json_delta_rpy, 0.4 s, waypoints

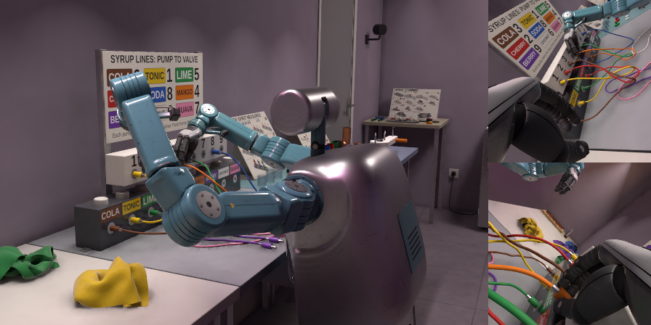R 641 -115 194, 6 42 -90, -6 91 42, 10, tips 15 34 124, 23 60 125, 6 59 125. L 424 368 288, 9 -17 -98, -58 79 -19, 24, tips 15 -27 124, 24 -66 125, 6 -67 125. Base. Camera -340 1388 520, 44 -88 -18, -89 -45 0

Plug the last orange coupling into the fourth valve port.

{"right": {"position": {"x": 5.5, "y": 0.8, "z": 0.6}, "grip": 0.00, "thumb": {"thumb_x": 3.3, "thumb_y": 26.3, "thumb_z": -10.8}, "index": {"index_x": -1.6, "index_y": -12.2, "index_z": -4.5}, "middle": {"middle_x": -0.7, "middle_y": -12.2, "middle_z": -5.3}}, "left": {"position": {"x": 0.0, "y": -0.3, "z": 0.1}, "rotation": {"roll": 0.0, "pitch": -0.1, "yaw": -0.1}, "grip": 0.26, "thumb": {"thumb_x": 0.1, "thumb_y": 0.4, "thumb_z": -0.1}, "index": {"index_x": 0.1, "index_y": -0.2, "index_z": 0.0}, "middle": {"middle_x": 0.1, "middle_y": -0.1, "middle_z": -0.1}}, "base": {"forward": 0.0, "left": -0.1, "turn_left": 0.0}}
